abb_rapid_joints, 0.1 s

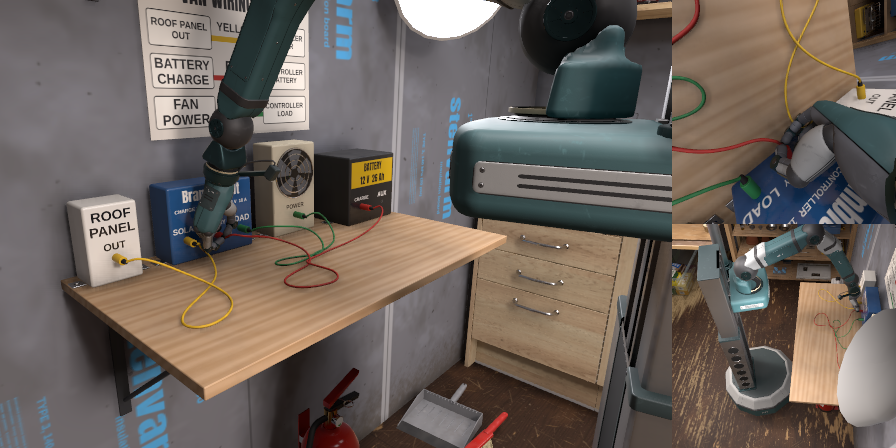R joints 4 58 92 10 -95, 642 -76 39, 28 -62 -73, 20 78 -59, 0, tips 20 39 106, 20 57 107, 6 44 67. Torso joints 786. Base. Camera 32 614 322, 44 -85 -27, -89 -46 1
MoveAbsJ [4.1,57.7,91.8,10.4,-95.0], vmax, fine, tool0;
g_MoveTo 0.0;
Set_thumb [19.9,39.3,106.0];
Set_index [19.5,57.4,106.9];
Set_middle [6.4,43.6,67.1];
Set_torso [785.8];
Set_base [0.0,0.0,0.0];

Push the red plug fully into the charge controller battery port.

MoveAbsJ [4.3,57.6,91.6,10.0,-94.9], vmax, fine, tool0;
Set_thumb [18.9,45.4,101.0];
Set_index [20.0,50.4,102.4];
Set_middle [6.4,43.6,70.2];
Set_base [0.2,0.0,0.0];
